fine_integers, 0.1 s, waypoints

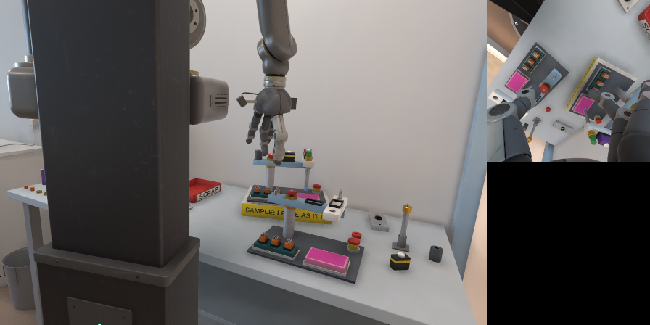R 339 -171 235, 2 1 -100, 89 46 2, 89, tips 0 -64 176, 30 125 157, 0 48 177, -30 125 157. Base. Camera -499 -290 385, 95 22 -21, 23 -97 4
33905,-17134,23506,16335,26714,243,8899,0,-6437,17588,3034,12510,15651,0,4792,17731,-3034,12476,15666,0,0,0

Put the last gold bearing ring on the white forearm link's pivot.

36429,-12467,22798,18182,25540,343,6867,0,-5437,17588,3034,12506,15656,0,3492,16131,-3034,12517,15724,2,-2,1
